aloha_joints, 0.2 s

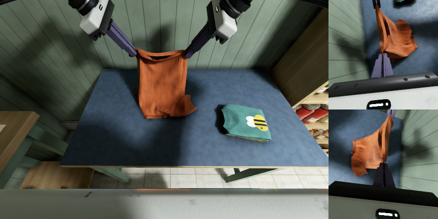R joints 106 37 -96 83 -68 65 -46, 582 -90 223, 23 46 -86, 97 -5 23, 3. L joints 106 37 -98 76 -62 68 -60, 594 118 223, 18 -48 -86, -97 5 -23, 3. Torso joints 322. Base. Head 0 54. Camera 143 0 481, 58 0 -81, 0 -100 0
[1.851, 0.644, -1.710, 1.321, -1.078, 1.194, -1.050, 0.03, 1.849, 0.638, -1.684, 1.444, -1.184, 1.140, -0.810, 0.03, 0.322, 0.000, 0.000, 0.000, -0.002, 0.950]

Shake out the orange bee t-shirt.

[1.893, 0.650, -1.692, 1.328, -1.087, 1.213, -1.029, 0.00, 1.886, 0.631, -1.659, 1.428, -1.181, 1.169, -0.818, 0.01, 0.322, 0.000, 0.000, 0.000, -0.001, 0.950]
